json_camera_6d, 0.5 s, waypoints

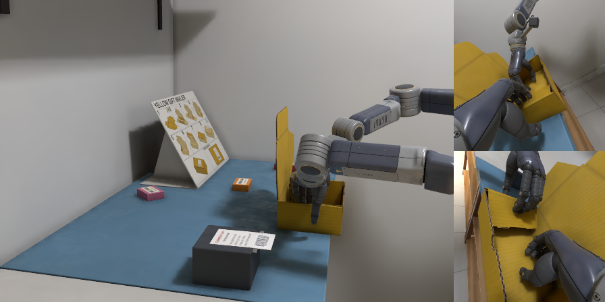R 224 147 1291, -12 98 14, -83 -2 -55, 29, tips 15 25 124, 21 69 125, 4 69 125, -13 70 122, -28 72 109. L 206 139 1139, 2 88 47, -14 46 -87, 55, tips 15 -13 124, 21 -82 126, 4 -84 126, -12 -83 121, -28 -85 109. Base. Camera 1253, 1 -98 -21
{"right": {"position": [0.224, 0.147, 1.291], "rotation": [0.542, 0.184, -0.820, -0.832, -0.024, -0.555], "gripper": 0.029, "thumb": [0.015, 0.025, 0.124], "index": [0.021, 0.069, 0.125], "middle": [0.004, 0.069, 0.125], "ring": [-0.013, 0.070, 0.122], "little": [-0.028, 0.072, 0.109]}, "left": {"position": [0.206, 0.139, 1.139], "rotation": [0.990, 0.045, -0.136, -0.142, 0.464, -0.875], "gripper": 0.055, "thumb": [0.015, -0.013, 0.124], "index": [0.021, -0.082, 0.126], "middle": [0.004, -0.084, 0.126], "ring": [-0.012, -0.083, 0.121], "little": [-0.028, -0.085, 0.109]}, "base": [0.000, 0.000, 0.000]}

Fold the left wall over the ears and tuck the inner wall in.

{"right": {"position": [0.225, 0.169, 1.296], "rotation": [0.541, 0.185, -0.820, -0.831, -0.027, -0.555], "gripper": 0.034, "thumb": [0.018, 0.021, 0.126], "index": [0.021, 0.069, 0.125], "middle": [0.004, 0.070, 0.125], "ring": [-0.013, 0.070, 0.121], "little": [-0.028, 0.071, 0.109]}, "left": {"position": [0.202, 0.150, 1.141], "rotation": [0.981, 0.054, -0.184, -0.191, 0.394, -0.899], "gripper": 0.051, "thumb": [0.015, -0.018, 0.124], "index": [0.021, -0.083, 0.126], "middle": [0.004, -0.083, 0.126], "ring": [-0.013, -0.080, 0.121], "little": [-0.027, -0.078, 0.109]}, "base": [0.000, 0.000, -0.001]}
